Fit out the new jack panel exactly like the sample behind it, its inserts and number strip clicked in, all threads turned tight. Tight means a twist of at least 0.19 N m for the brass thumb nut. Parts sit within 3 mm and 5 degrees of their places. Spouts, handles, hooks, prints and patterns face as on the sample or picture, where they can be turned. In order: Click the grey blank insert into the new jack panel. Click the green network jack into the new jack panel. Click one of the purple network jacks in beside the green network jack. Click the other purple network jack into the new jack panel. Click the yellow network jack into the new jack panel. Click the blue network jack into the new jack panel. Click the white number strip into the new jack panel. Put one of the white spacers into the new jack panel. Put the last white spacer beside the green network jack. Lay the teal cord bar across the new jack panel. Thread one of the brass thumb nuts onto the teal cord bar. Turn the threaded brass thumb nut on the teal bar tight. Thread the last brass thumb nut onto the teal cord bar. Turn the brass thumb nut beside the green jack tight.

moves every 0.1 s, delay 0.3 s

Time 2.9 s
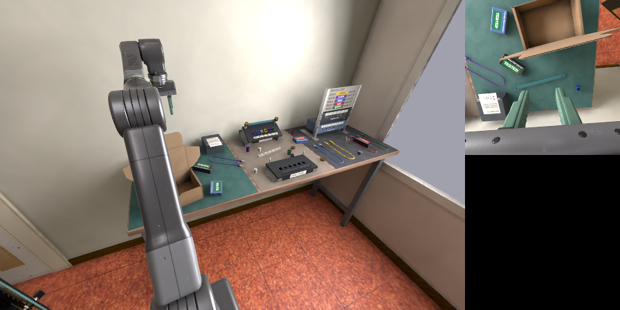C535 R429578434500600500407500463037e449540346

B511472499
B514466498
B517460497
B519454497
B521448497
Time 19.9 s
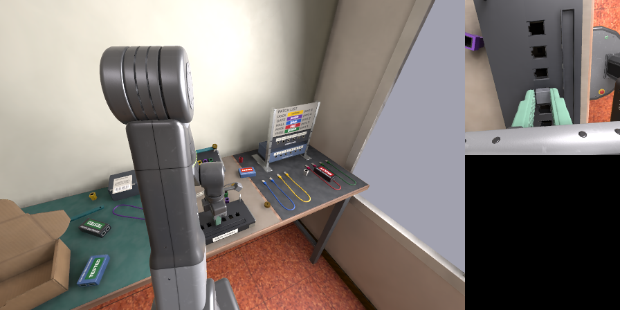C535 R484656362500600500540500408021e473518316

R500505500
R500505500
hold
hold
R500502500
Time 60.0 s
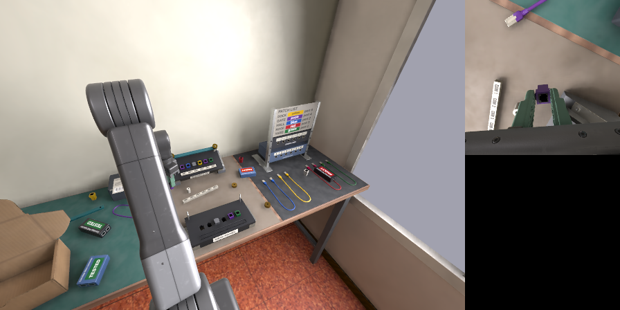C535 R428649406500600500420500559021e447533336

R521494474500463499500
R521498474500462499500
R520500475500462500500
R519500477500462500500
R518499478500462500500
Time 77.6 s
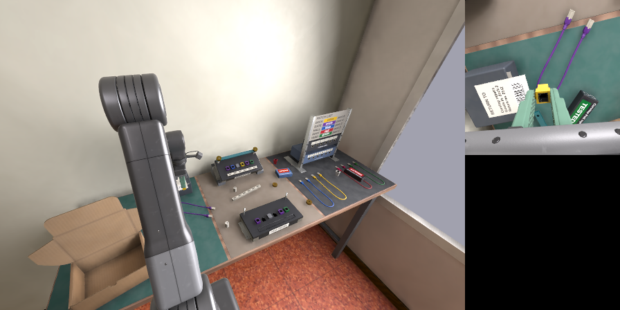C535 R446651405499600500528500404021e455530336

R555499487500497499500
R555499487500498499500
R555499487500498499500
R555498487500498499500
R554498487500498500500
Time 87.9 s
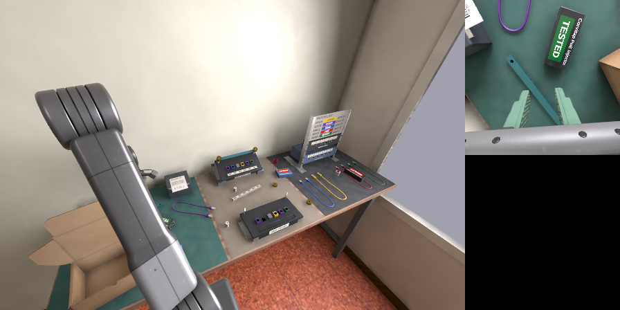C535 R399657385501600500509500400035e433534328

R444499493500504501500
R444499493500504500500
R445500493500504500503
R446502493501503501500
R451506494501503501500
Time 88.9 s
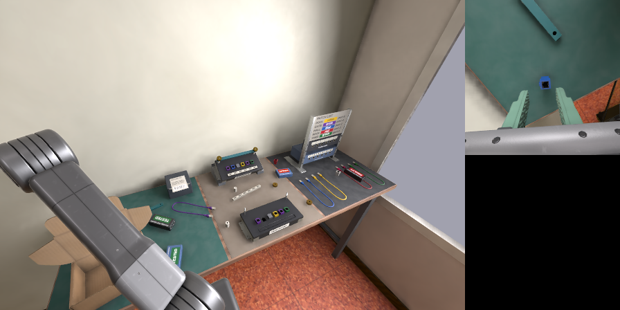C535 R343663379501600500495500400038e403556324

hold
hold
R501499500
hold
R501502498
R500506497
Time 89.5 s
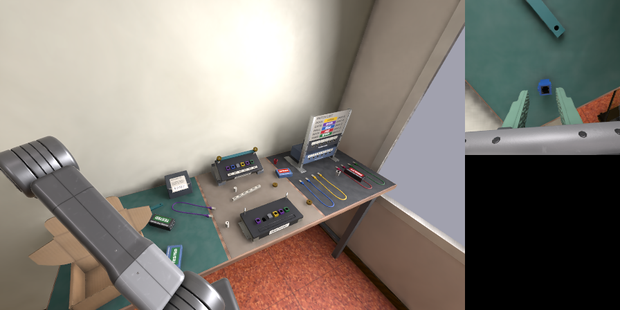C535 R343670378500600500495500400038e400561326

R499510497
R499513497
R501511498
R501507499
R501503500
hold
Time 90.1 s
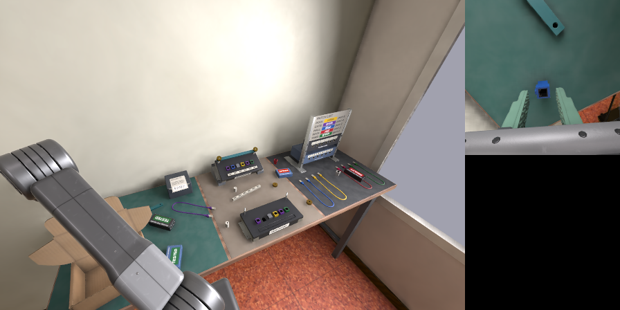C535 R342675377501600500495500400038e398563326

hold
R502499499500499500462
hold
R501499500
hold
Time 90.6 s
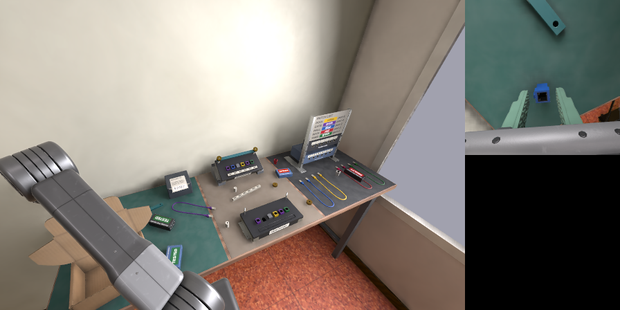C535 R342677377501600500496500400038e397564326

hold
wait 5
R503499499
hold
hold
hold
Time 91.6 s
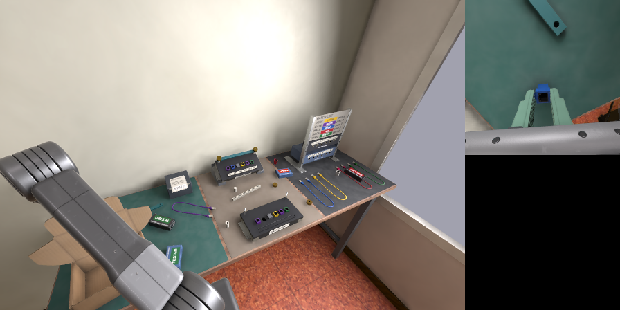C535 R342677377501600500496500400021e397564326

R501493500
R501484500
R502470500
R503459500
R511453500
R522454501
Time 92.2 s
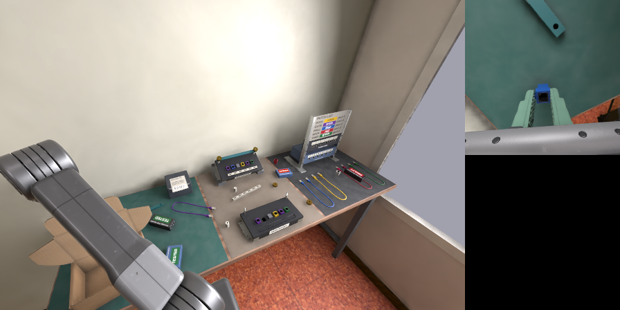C535 R342674377501600500496500400021e398562326

R539468503499498500500
R551485505499497500500
R556495505500497500500
R558498505500496500500
R558499505500495500500
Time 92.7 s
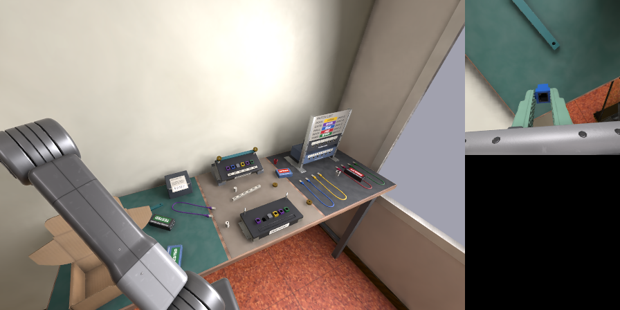C535 R352653378500600500497500400021e410547323

R558499505500495499500
R558499505500496499500
R557499505500496500500
R557499504500495500500
R558499504500495499500
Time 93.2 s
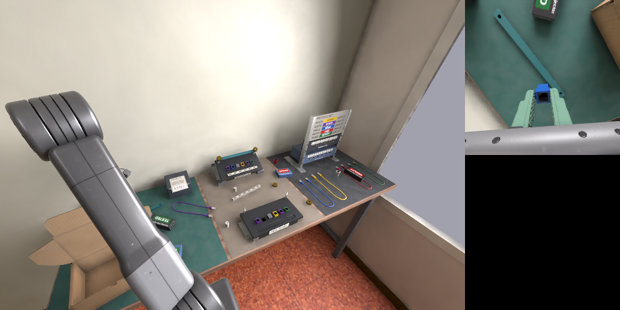C535 R383652382500600500506500400021e426535323

R557499504501496499500
R557499503501496500500
R557499501500496500500
R557499500500497499500
R557500500500497499500
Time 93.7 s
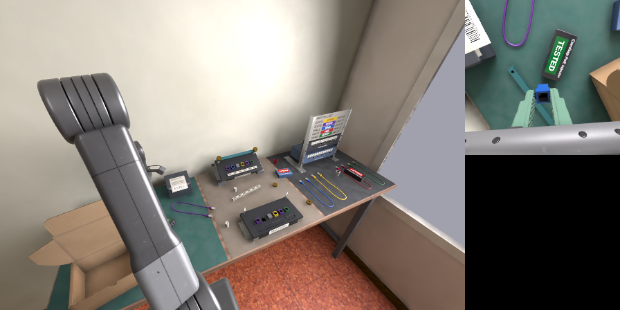C535 R414651385500600500514500401021e441528324

R557499499
R557499497500498500500
R557499496500496500500
R557500495500496499500
R557500494500496499500
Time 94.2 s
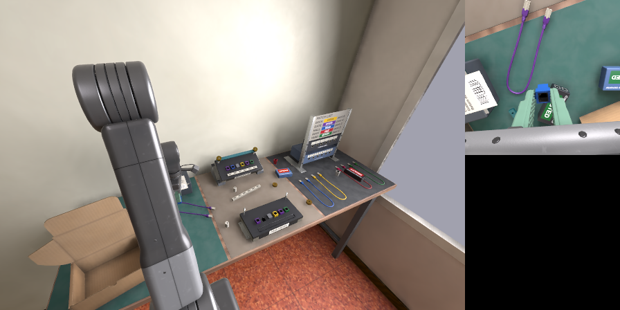C535 R445651385500600500520500402021e456524325

R556499494500495499500
R556499493500495499500
R556499493501495499500
R557500493500495500500
R557500493500496500500
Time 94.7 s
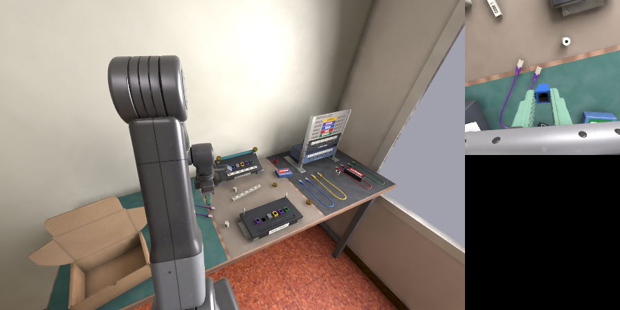C535 R477651383500600500528500404021e470522324

R556499493500496499500
R556499493500496499500
R555501494500496499500
R552506494500497499500
R544514495500498499500
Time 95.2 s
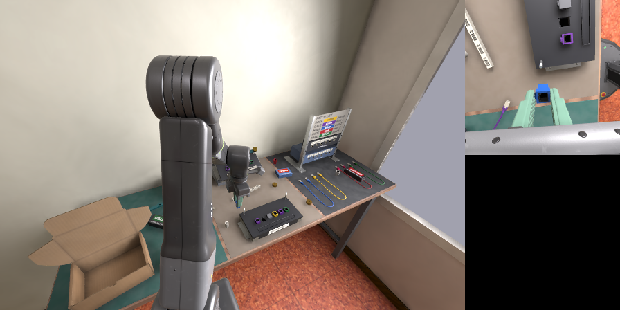C535 R508651379499600500536500407021e483522325

R527525497
R510533499
R501528500
R499518500
R499508499
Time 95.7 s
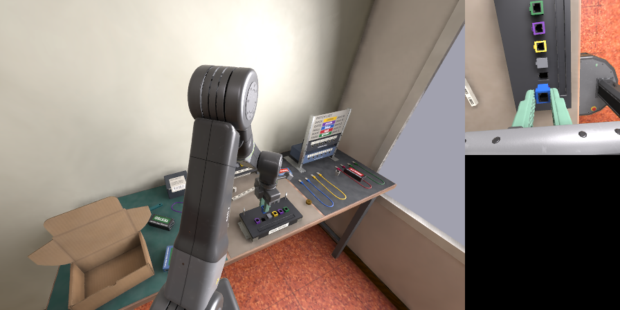C535 R532658377499600500540500409021e497527331

hold
hold
hold
hold
R499500499
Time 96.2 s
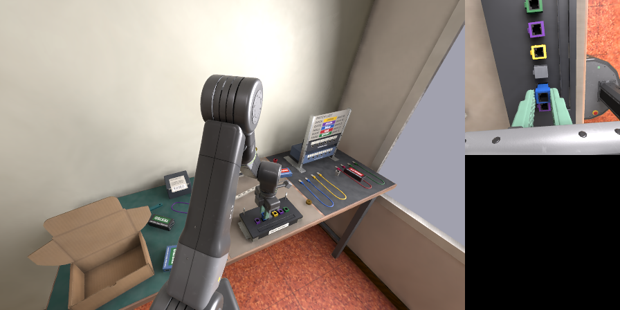C535 R533667377500600500540500409021e500531338

R498500499
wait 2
R499499499
hold
R499500499
R499502500
R500504500500499500500
R500504499
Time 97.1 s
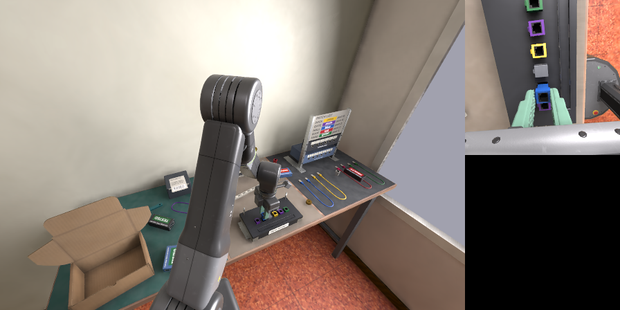C535 R533667377500600500540500409021e499531338

R500503499
R500502500
R499501500
R498502500
R498502499
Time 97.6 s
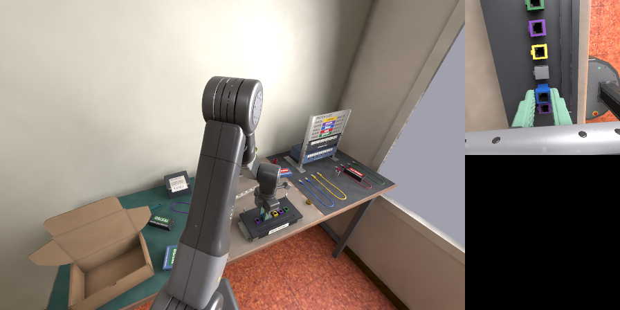C535 R533669377500600500541500409021e500532339

R499502497
hold
R501502499
hold
R501500501
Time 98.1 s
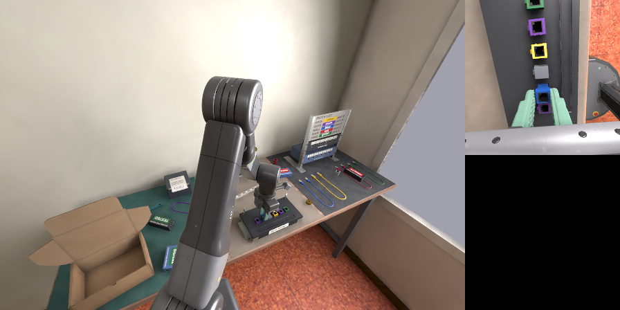C535 R532669377500600500541500409021e500532339

R500500501
R500500500
R500500499
hold
hold
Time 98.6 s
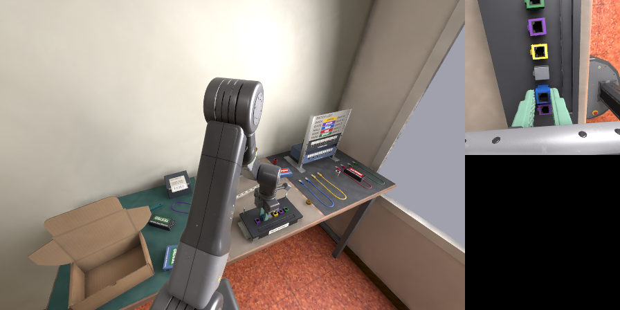C535 R533670377499600499541500409021e500533340

R500502499
R500505500
R500507500
R500508500
R500508499
R500508500
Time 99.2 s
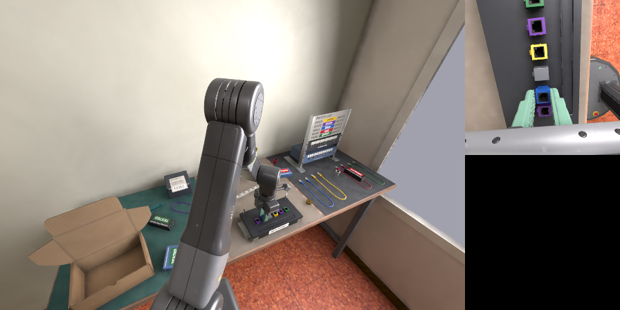C535 R533671377500600500541500409021e501534341

hold
hold
R500502500
R500499500500500500511
hold
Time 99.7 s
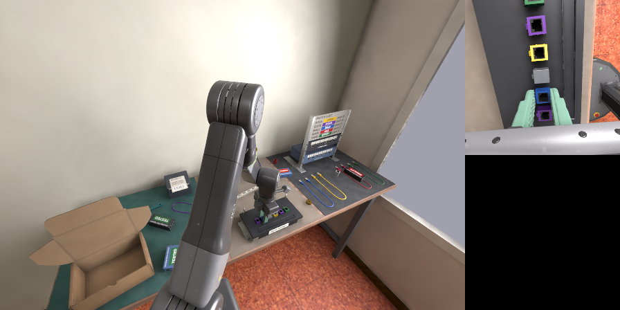C535 R533674377500600500541500409021e502535343

hold
hold
hold
hold
hold
hold
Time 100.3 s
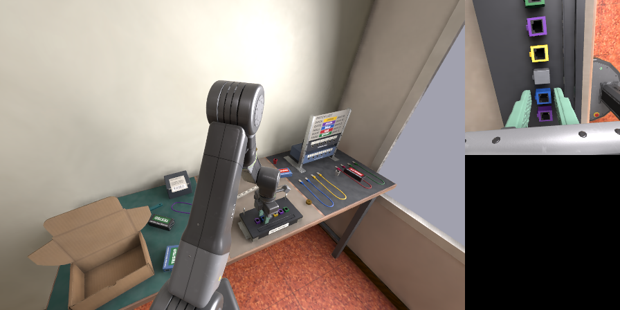C535 R533674377500600500541500409032e501535342

R499494499
R499486499
R499475499
R499467502
R498465515500499500500
R496468530500498500500
R495477542500497500500
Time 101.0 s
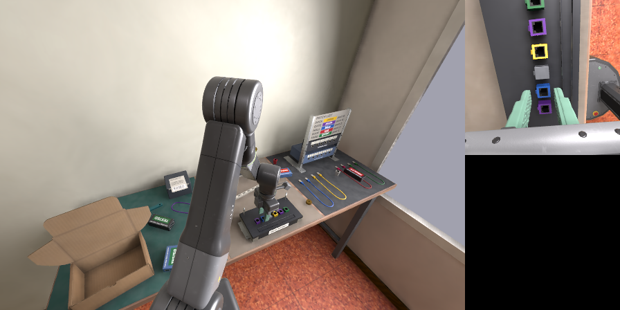C535 R532668377500600500541500409032e499532338

R494485548500495500500
R493488550500494500500
R493488550500494500500
R493488549500495500500
R494489549501495500500
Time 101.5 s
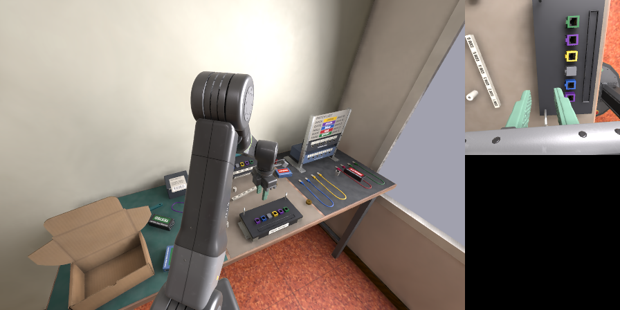C535 R531653395500600500546500411032e495530338

R495490543501496500500
R495491536501497500500
R496493525501498500500
R498495514
R499497505500499500500
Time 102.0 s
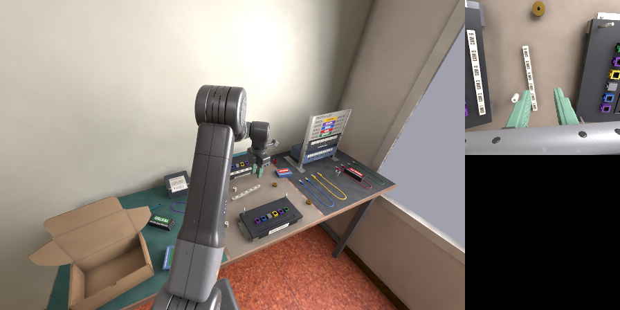C535 R527647422500600500554500416032e493540350

hold
R499499499
hold
hold
hold
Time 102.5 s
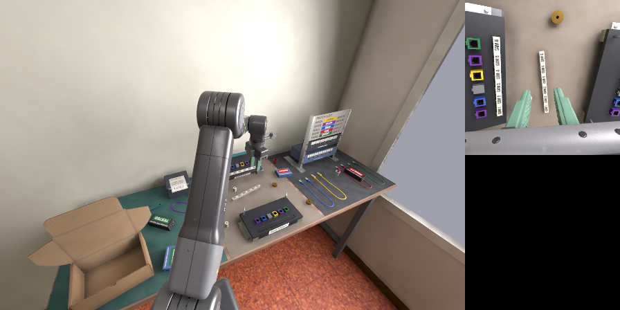C535 R526645430500600500556500417032e493544354

hold
R500499498
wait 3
R498504497
R495510495
R491519493
R488528491
R486536488
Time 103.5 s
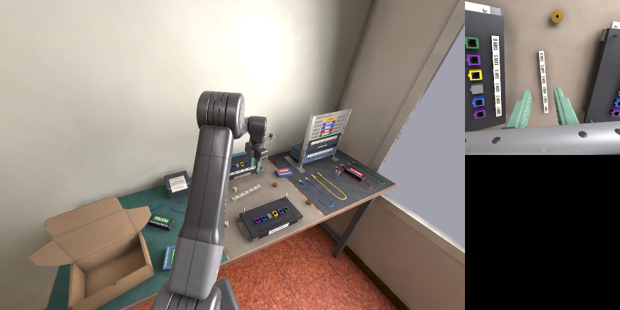C535 R526647429500600500556500417032e493543354

R485540487501501500500
R488537489
R492530493500500500500
R496521496
R499514498
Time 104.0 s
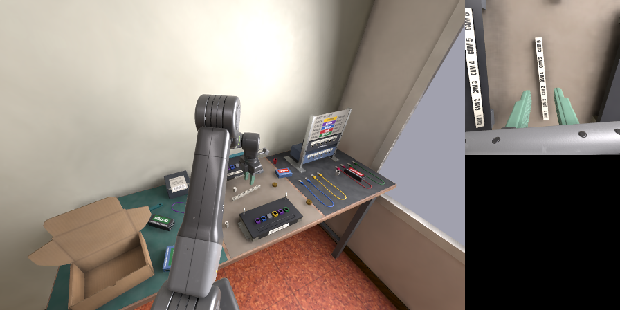C535 R519665424500600500556500417032e491546358

R500506499
hold
hold
hold
R499502499
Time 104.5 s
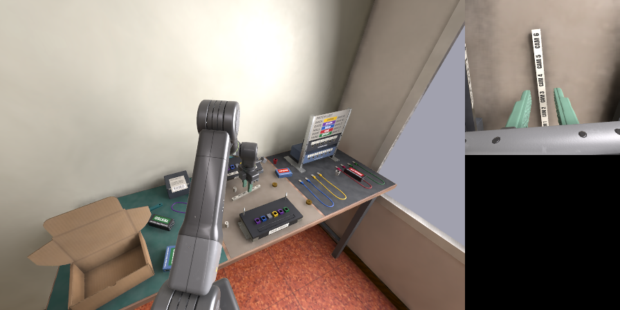C535 R518674423500600500556500417032e491551362

R499506499
R499511499
R500513499
R500512499
R499508499
R499503499
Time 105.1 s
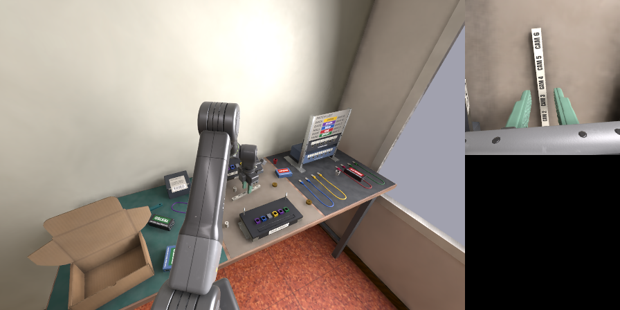C535 R518678423500600500556500417032e491553363

hold
hold
R500499499500500500468
hold
hold
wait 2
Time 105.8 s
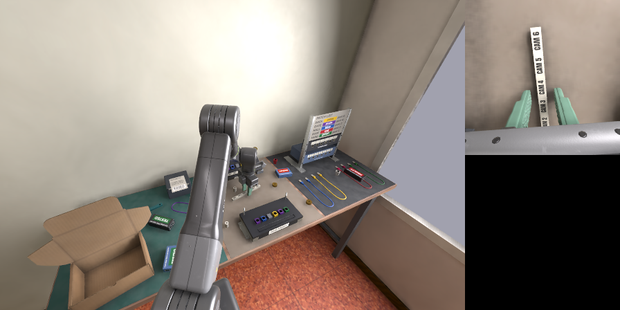C535 R518681423500600500556500417032e491555365

hold
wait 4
R499492499
R499483499
R500469498
R501458496
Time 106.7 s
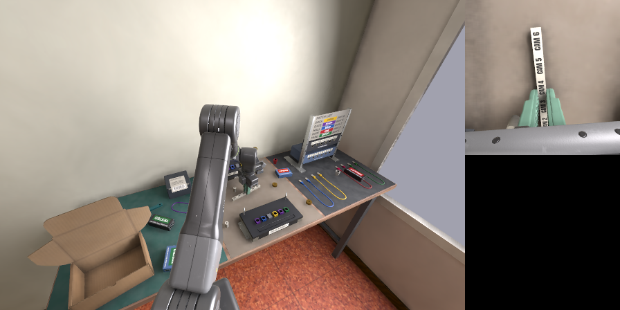C535 R518681423500600500556500417011e491555365

R506452488
R512454477500501500500
R520470463500503500500
R526487453500505500500
R528496449500506500500
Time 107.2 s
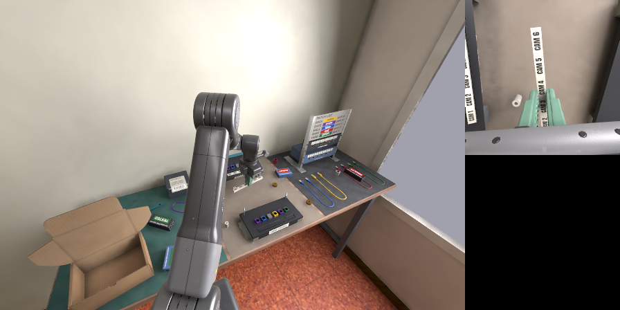C535 R520661420500600500556500417011e491545356

R529498448499506500500
R529499448499506499500
R528500449500505499500
R527504450500505500500
R525509455500504500500
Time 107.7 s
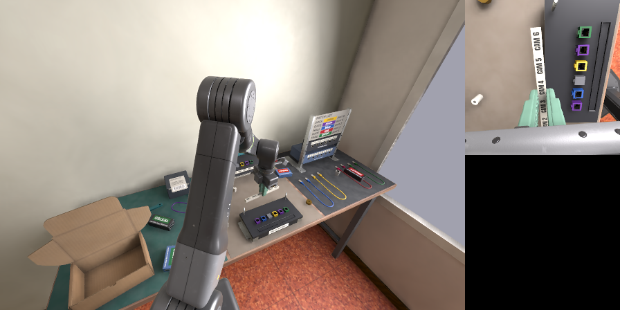C535 R535655394500600500547500412011e497533340

R516522471
R506532486499501499500
R501529496
R500519499
R499509499
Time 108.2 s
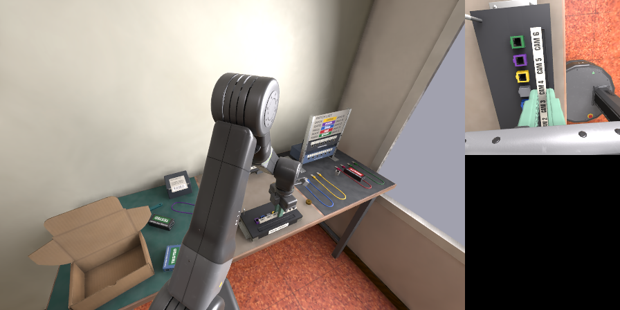C535 R547663373500600501541501409011e505530333

hold
hold
hold
R500502500
R500505500
R499506499
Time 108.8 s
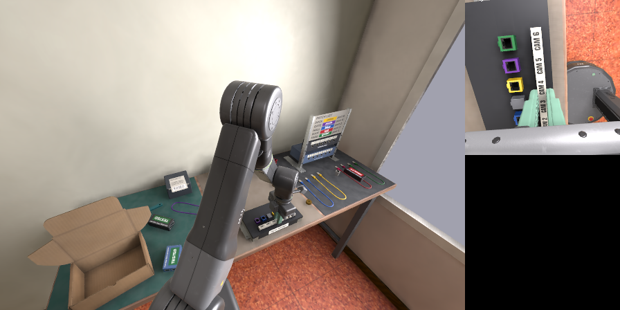C535 R547670372500600500541500409011e509534338

R499504499
R499502499
hold
hold
R500503499
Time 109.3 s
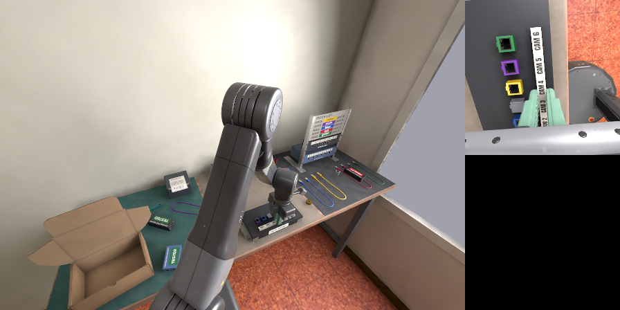C535 R547672373501600500541500409011e509536339

R500505499
R500506499
hold
hold
R499507499
R499509499
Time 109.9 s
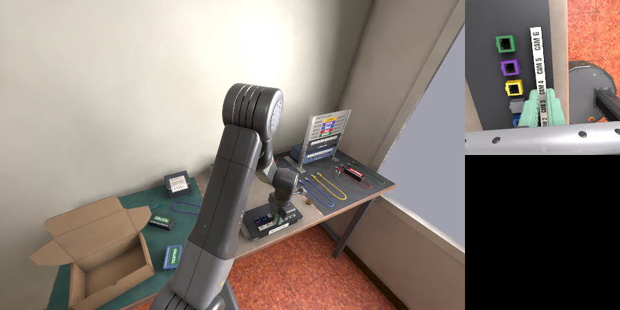C535 R547672373500600500541500409011e510536340

R499509499500500500500
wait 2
R500505499
R500503499
R500500499
R499498499
R499497499
